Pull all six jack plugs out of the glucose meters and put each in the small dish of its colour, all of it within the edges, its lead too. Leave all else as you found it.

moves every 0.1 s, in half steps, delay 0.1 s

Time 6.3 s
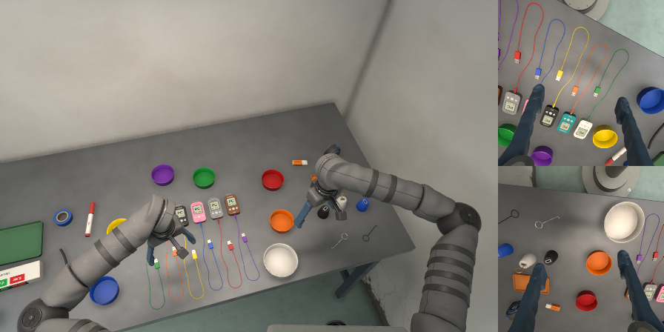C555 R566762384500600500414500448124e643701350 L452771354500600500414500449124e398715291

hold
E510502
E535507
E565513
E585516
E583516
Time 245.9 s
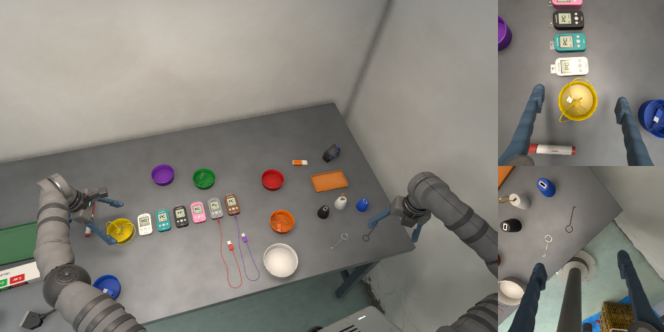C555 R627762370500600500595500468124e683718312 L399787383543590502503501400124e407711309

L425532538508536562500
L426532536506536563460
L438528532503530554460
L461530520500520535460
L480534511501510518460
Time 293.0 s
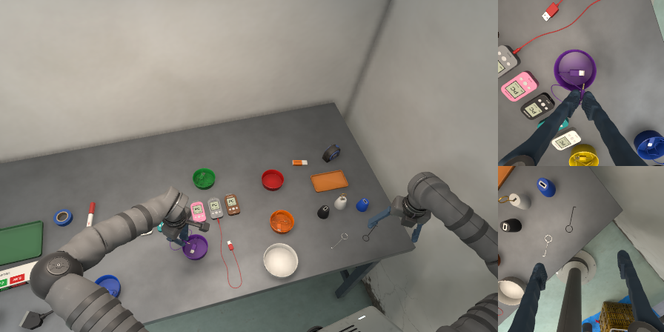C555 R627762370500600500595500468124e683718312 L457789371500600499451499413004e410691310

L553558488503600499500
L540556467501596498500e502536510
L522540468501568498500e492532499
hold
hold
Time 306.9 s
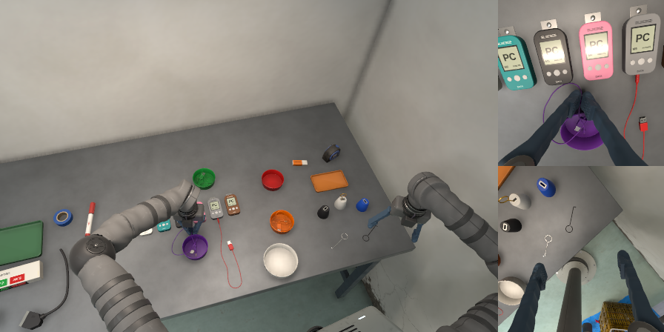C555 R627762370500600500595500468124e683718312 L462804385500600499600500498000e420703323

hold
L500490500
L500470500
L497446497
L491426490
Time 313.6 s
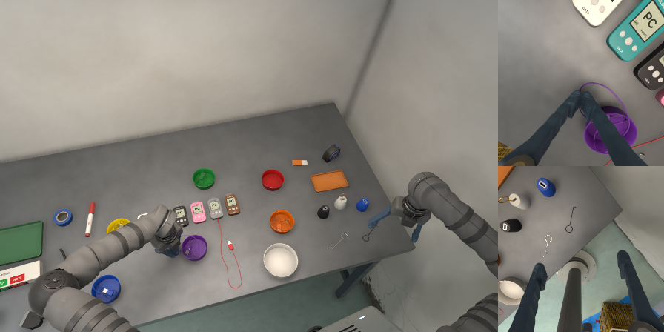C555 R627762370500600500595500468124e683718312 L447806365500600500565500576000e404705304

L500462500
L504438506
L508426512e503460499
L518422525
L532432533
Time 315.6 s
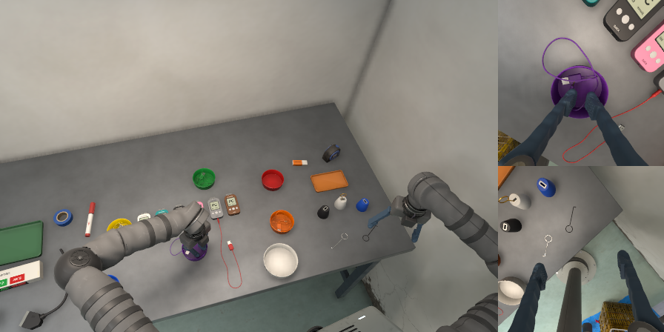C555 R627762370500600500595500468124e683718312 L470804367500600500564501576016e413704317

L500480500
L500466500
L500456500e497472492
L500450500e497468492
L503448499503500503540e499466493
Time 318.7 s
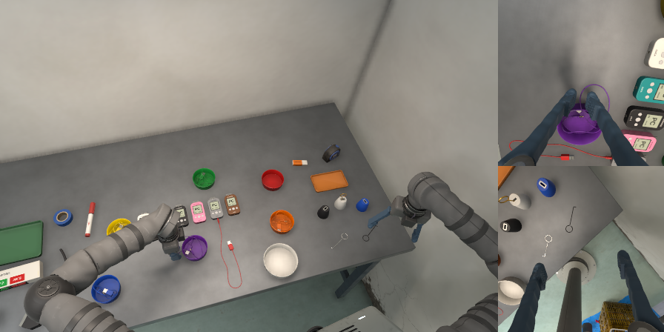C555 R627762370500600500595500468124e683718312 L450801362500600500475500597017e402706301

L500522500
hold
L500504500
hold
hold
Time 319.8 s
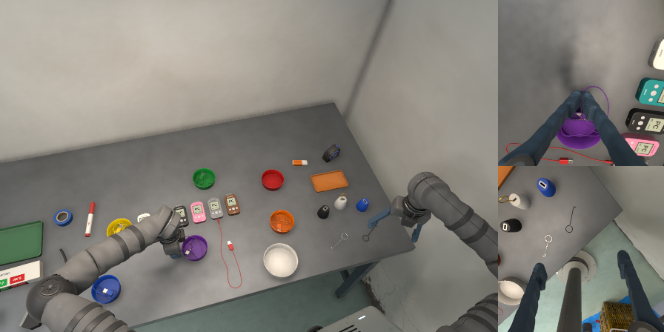C555 R627762370500600500595500468124e683718312 L451800362500600500473500596000e402706301

L535440509500478500500
L557464514500468500500
L575490517500462500500
L581510519498460499500
L568532518498464499500
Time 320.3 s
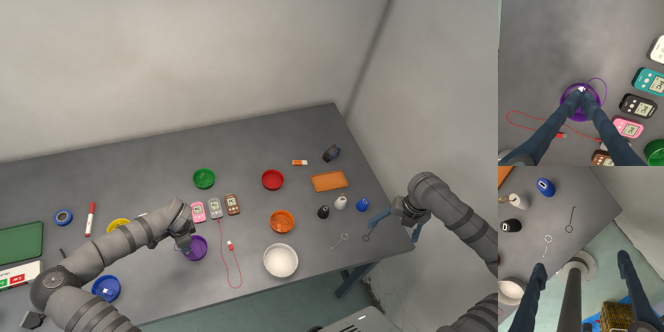C555 R627762370500600500595500468124e683718312 L463792365500600500453500588000e407704308

L551554518498468499500
L531562513500478500500
L517556512502484501513
L507538505
hold
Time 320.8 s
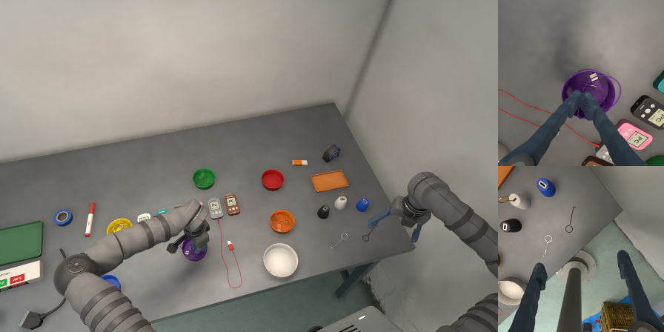C555 R627762370500600500595500468124e682718312 L470803368499600499439500579000e412710315

hold
L498500499
L498490499
L500480500e497484497
L500464500e497476497
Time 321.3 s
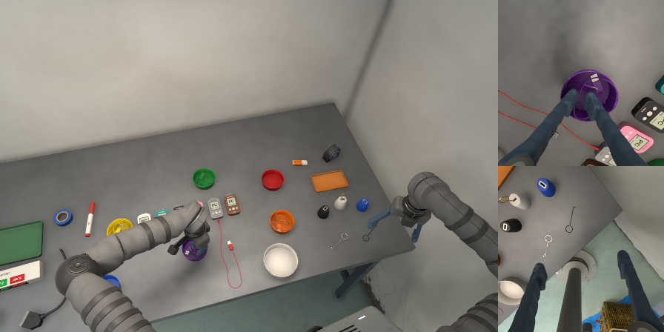C555 R627762370500600500595500468124e683718312 L470803368500600500438500579013e412710315

L500452500e495470496
L499444502e494470493
L500444500e496470494
L502454501
L500464500
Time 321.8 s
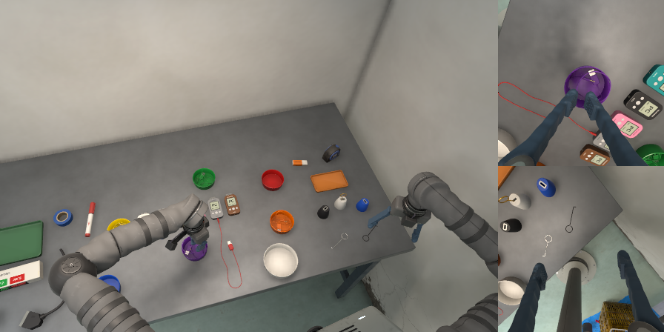C555 R627762370500600500595500468124e683718312 L470793368500600500438500579013e411705314

L500480500
hold
hold
hold
L474504515500492500510
L446506529500486500500
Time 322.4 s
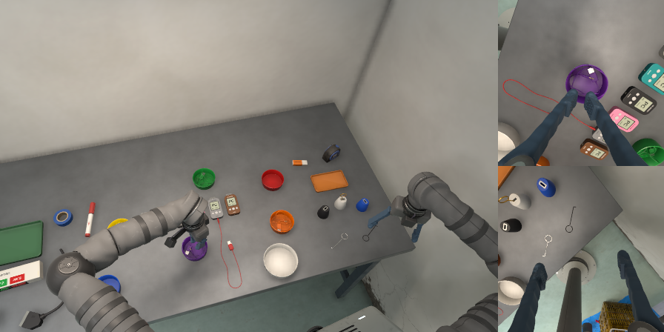C555 R627762370500600500595500468124e683718312 L470789368499600500438500579013e411703313

L427508538500480500500
L430510537500482500500
L454516526500486500492
L477526514
L492534503
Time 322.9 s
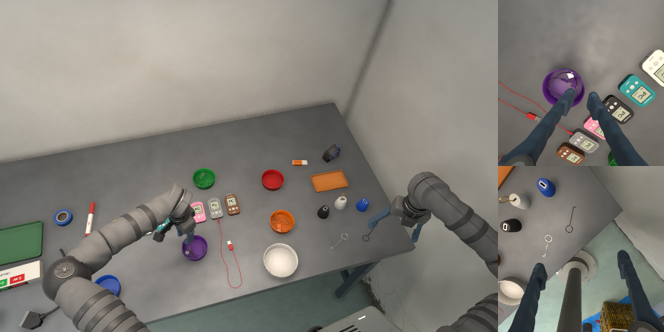C555 R627762370500600500595500468124e683718312 L457792375500600499429500571023e409705311

L497540501
L500536500
L500530500500500500485
L502518501
hold
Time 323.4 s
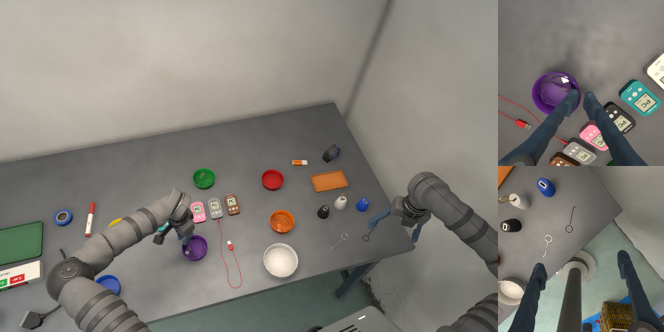C555 R627762370500600500595500468124e683718312 L457799375500600499429500570000e409709312

hold
hold
hold
L508496492
L519496486
L529502478
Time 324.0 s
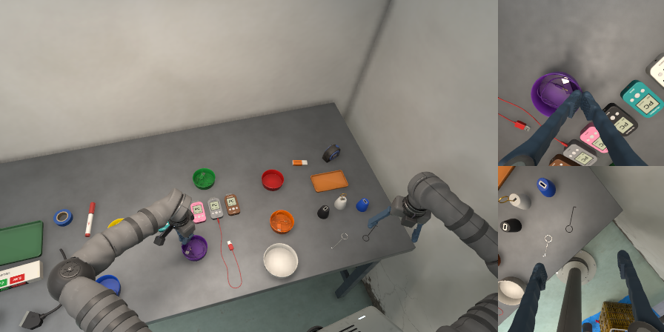C555 R627762370500600500595500468124e683718312 L458799374500600500429500570000e409709312

L535514474
L529526478
L519530486500500500513
L509524495
Le501500503
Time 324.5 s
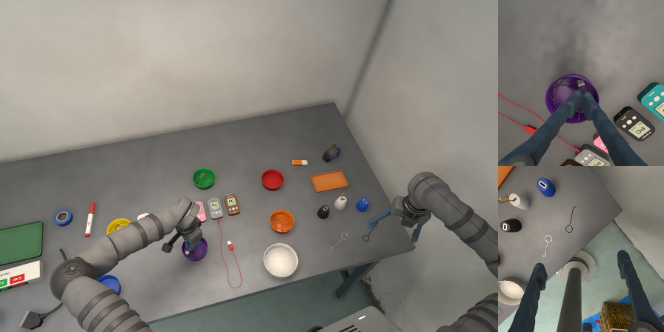C555 R627762370500600500595500468124e683718312 L463803370500600499429500570000e410711312

hold
hold
hold
L500500500
L500492500
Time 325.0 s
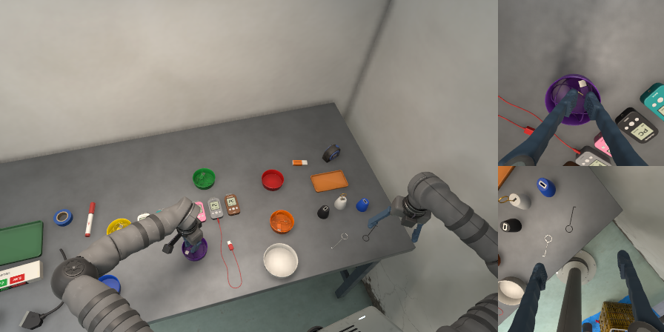C555 R627762370500600500595500468124e683718312 L464804370500600500429500570013e410710313

L500480500
L500464500
L500452500
L500444500
L500444500
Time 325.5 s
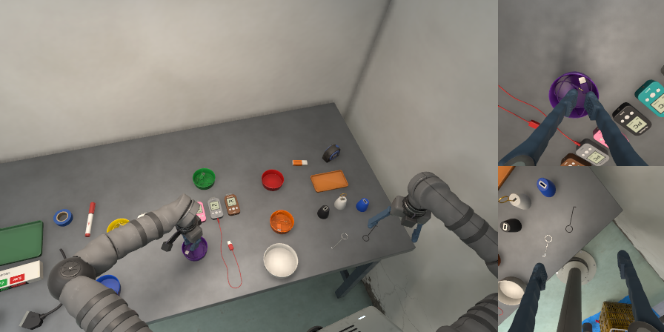C555 R627762370500600500595500468124e683718312 L464798370500600500429500570013e410708312

L500452500
L500464500500500500500
L500478500
hold
hold
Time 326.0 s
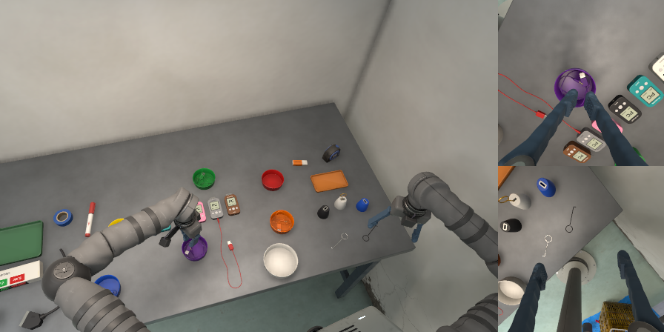C555 R627762370500600500595500468124e683718312 L464790370500600500429500570013e409704311

hold
L500500500506522502540
L502500501510544507540
L502500501516572513540e498480495
L502500501518590519540e498476495
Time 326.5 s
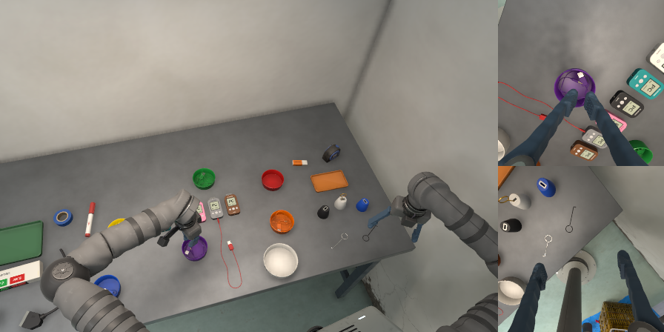C555 R627762370500600500595500468124e683718312 L464789370497600505445494584026e408703310

L503500499518600523540e498474495
L503500499517604527540e498476495
L502500501515604530540e503474499
L502500501514604534539e506472502
L504498502514602539500e510468507
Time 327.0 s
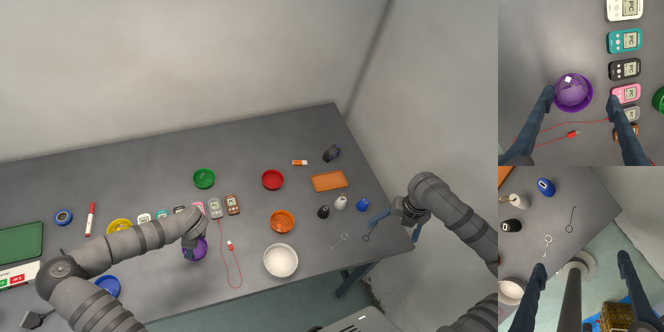C555 R627762370500600500595500468124e683718312 L464789370489597521512480597099e408698309

L504498500512600544500
L504498500508598547500
L504498500507594549500
L503498499505578544500e524464519
L503498499503558534500
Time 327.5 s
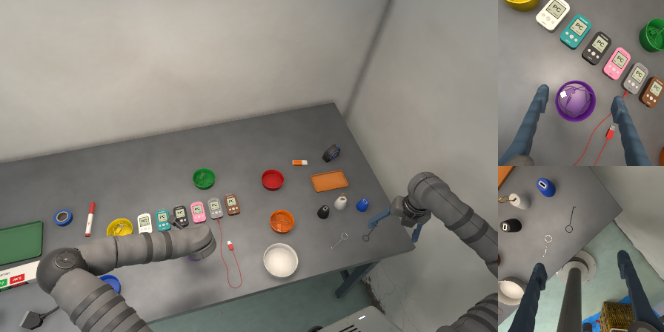C555 R627762370500600500595500468124e683718312 L465789370481590540579490561110e411691312

L500498500501532522500
hold
hold
hold
L503518499
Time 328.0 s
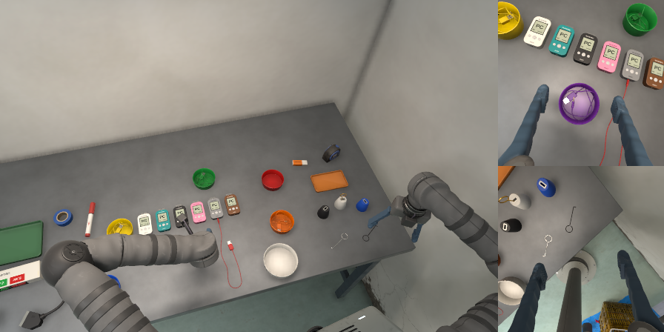C555 R627762370500600500595500468124e683718312 L465789370478586545590500544110e415687314

L503538499
L503562499
L500572500
L501566498e509542519
L501552498500500500473e509530515
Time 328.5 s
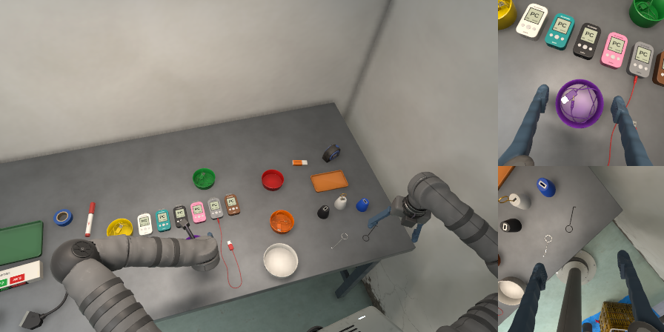C555 R627762370500600500595500468124e683718312 L465800370477587545590501544110e416695318

L502530501e505516509
Le501508503
L500504500
hold
hold
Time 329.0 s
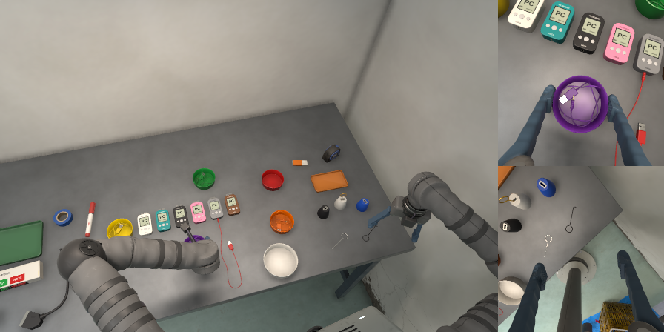C555 R627762370500600500595500468124e683718312 L465804370477587545590501544089e417697320

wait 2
L500476500
L498452506
L489434526
L477434549e477476468
L461454577
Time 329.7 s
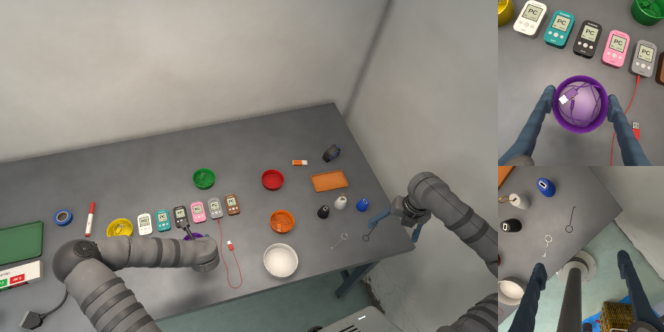C555 R627762370500600500595500468124e683718312 L465798371478587545590500544089e416694317

L451476594
L446492605
L445498609
L445498609503502499500e513510516
L445500607
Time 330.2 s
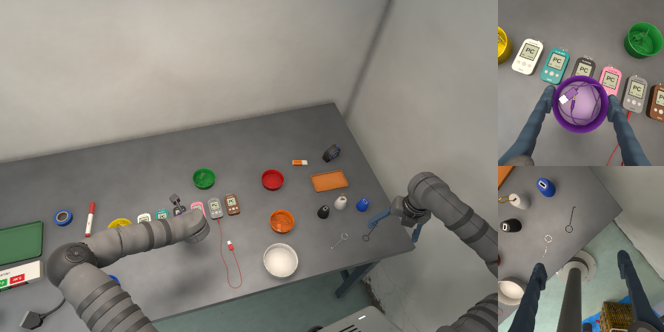C555 R627762370500600500595500468124e683718312 L454792393477587544590501544089e415695316

L447498608
L447498608
L445500609
L445500609
L445500609
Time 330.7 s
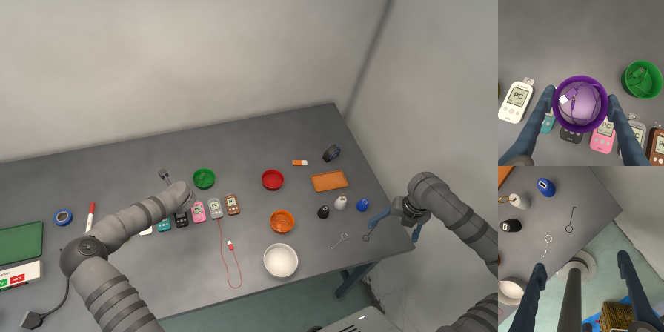C555 R627762370500600500595500468124e683718312 L444792414478587544590500544089e419698321

L445500607
L447500608
L448504606
L452524597
L460546579
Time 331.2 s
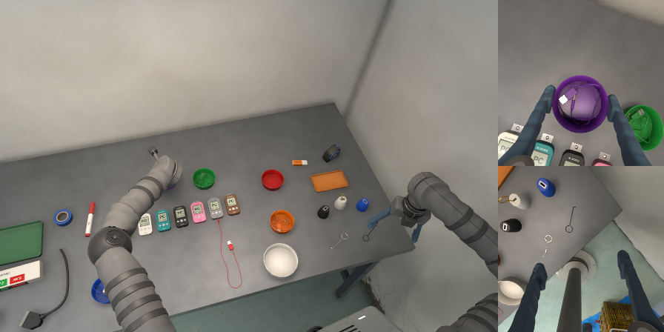C555 R627762370500600500595500468124e683718312 L431792439479587544590500544089e433709333

L474560550
L488560523
L497546507
L502532501
hold
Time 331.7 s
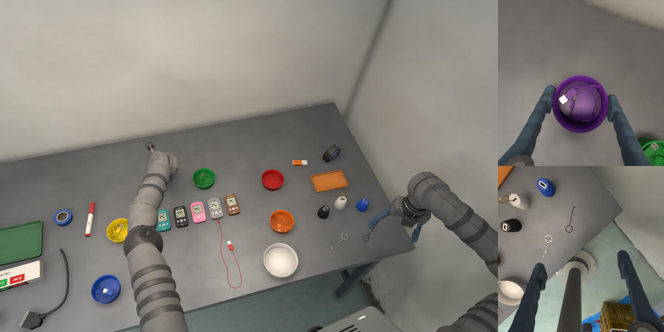C555 R627762370500600500595500468124e682718312 L426802447478587545590500544089e443721338

L500506500500500500521
hold
hold
hold
hold
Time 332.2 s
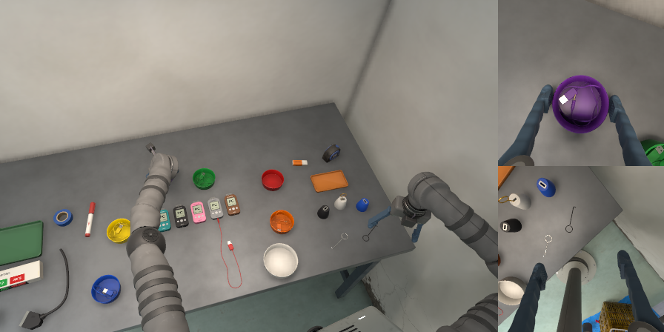C555 R627762370500600500595500468124e683718312 L427804447478586545590500544110e444722338

hold
L501498498
L501482498
L500460500
L499432502
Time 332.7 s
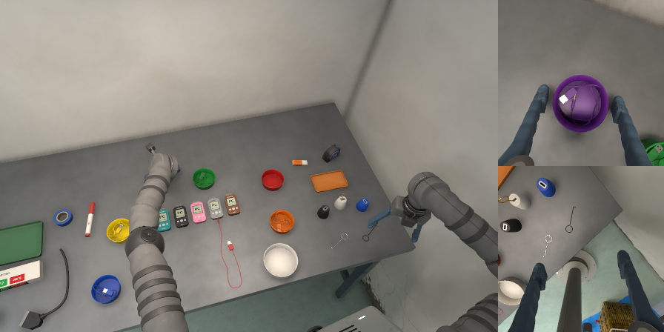C555 R627762370500600500595500468124e683718312 L427803447478586545590500544110e444722338

L501418503
L500422500
L501440498
L501466498
L500484500
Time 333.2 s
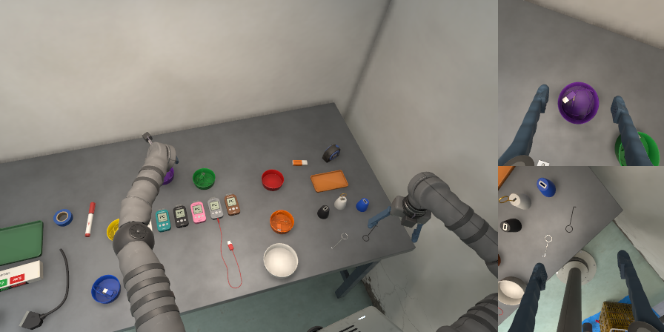C555 R627762370500600500595500468124e683718312 L427788447478586545590500544110e439712337

hold
hold
hold
hold
R470506504500496500460 L494494469497500501514
R436514512502492501460 L486488435496500500500e431450458
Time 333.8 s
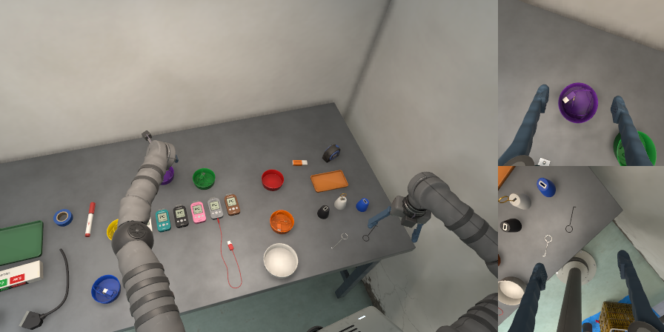C555 R626762371500600500595500468124e682718312 L427787446478587545590500544110e438710336

R394522518502486501460 L476484394496500500500
R369526522504484500500 L470488366494500499500
R355528525504482500460 L469494348492502499500
R347528526506482501460 L468498341490502498500e389470383
R347528528506482502460 L469500339490502498500e398486378
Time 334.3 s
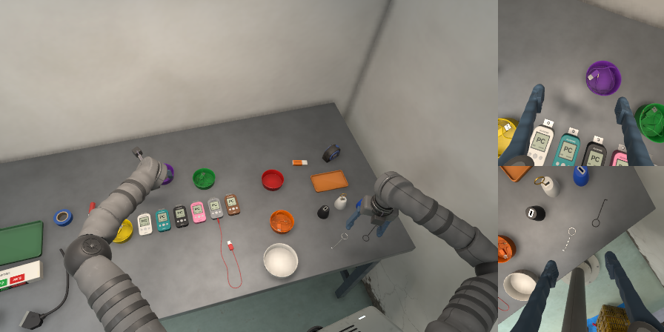C555 R600768375500600502598500479084e668724330 L421785419478588542590502543124e415697317

R347528528506482502460 L468502341490500498500e408498374
R346526525504480502460 L468502341490500498500e417512369
R347526526506480502471 L468502341490500498500
R346526525506480502500e370536564 L468500341492502499500
R347526526506482501500e364536553 L470500341492502499500
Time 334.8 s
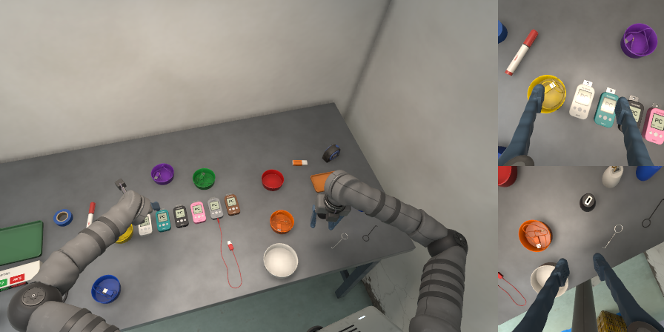C555 R567773381499600505600502493044e643731348 L414785386479590537591504542124e397699289

R347526526506482501500e359536544 L468502341492502499500e456540348
R347526526506482501500e357534535 L467502342490500498500
R347528526506480501500 L466502340489500500500
R347528526506480501500 L467500342489500500500
R347528528506480501500 L468504341
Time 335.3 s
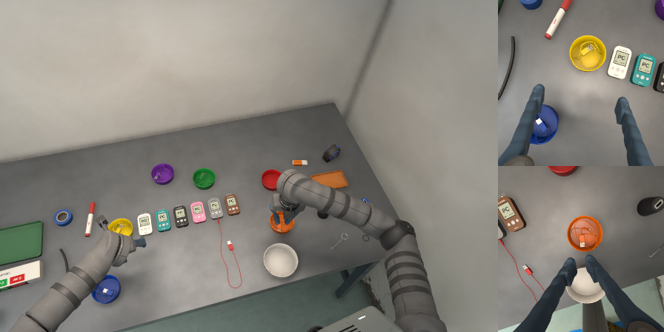C555 R538779386499600508600501506016e618736355 L408785356480592533591505541124e390707262

R347526528506482501500 L468506345492502499500
R347528528508482501500e346522480 L473508369
R349534527508482501500 L479506402494500499500
R355550525507482503500 L488504442
R366562523506482501500 L494502473496500500500
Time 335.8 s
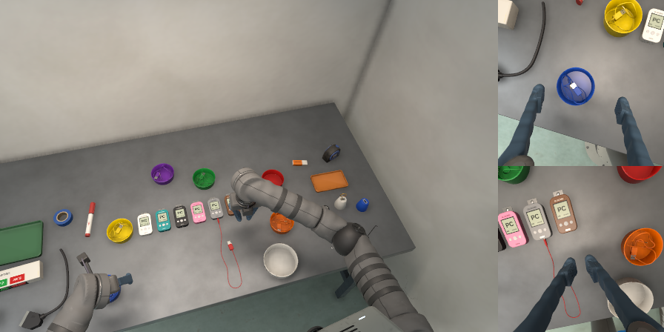C555 R505785392498599510598500519016e584739353 L403786328480594529591507540124e394719230

R392564519506486501500
R421554516506490501500
R458534512
L500500500
hold
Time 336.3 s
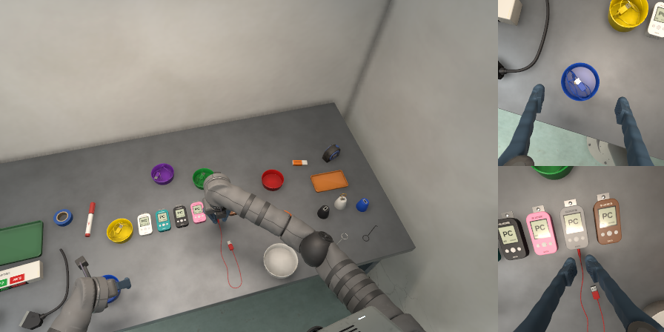C555 R486796395498599512596499527016e559738344 L402786326480594528591507540124e395719227

R501502503
hold
hold
R500526500
R500548500
R498560499
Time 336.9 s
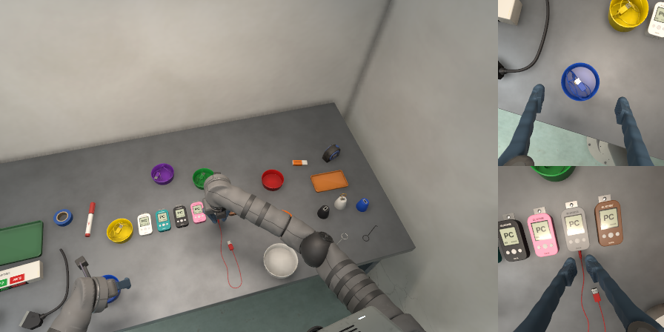C555 R486798395497599513596499527016e560739344 L402786326480594528591507540124e395719227

R500552500
R498536499
R500524500502500501484
hold
R500506500
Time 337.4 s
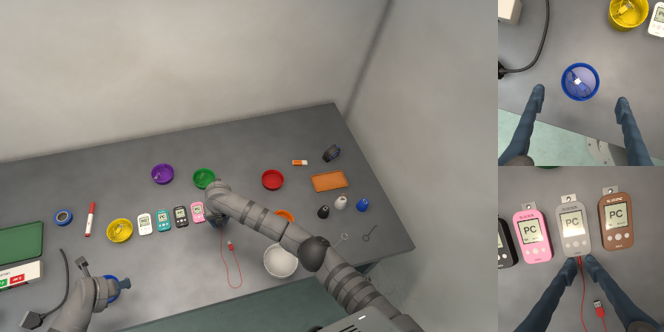C555 R486807395497599513596499527016e559742342 L402786326480594528591507540124e395719227

hold
hold
hold
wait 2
R504502495
R505502489
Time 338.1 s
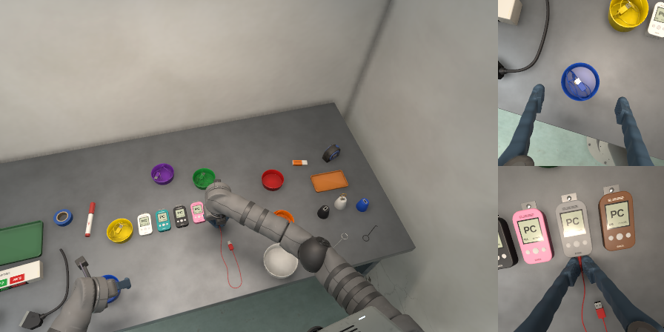C555 R486807395496599514596500527004e559742342 L402786326480594528591507540124e395719227

R507502479
R509498469
R513486460498498499500
R517466455498496499500
R522424455499492502500
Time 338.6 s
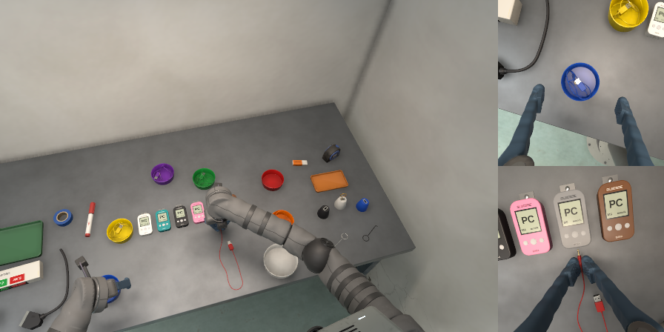C555 R487806390496599514596500527004e564746343 L402786326480594528591507540124e395719227

R523384456501488503500
R525354461501484503500
R523342466502482501500
R519338476502480501500
R514336482502478501500
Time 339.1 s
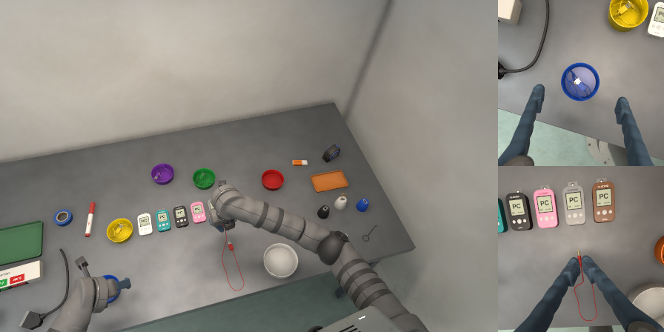C555 R492780381492598516593501537004e575739351 L402786326480594528591507540124e395719227

R508336486504476502500
R507334490504476502500
R506334492506474502500
R506338492506476502500
R504358491506478502500
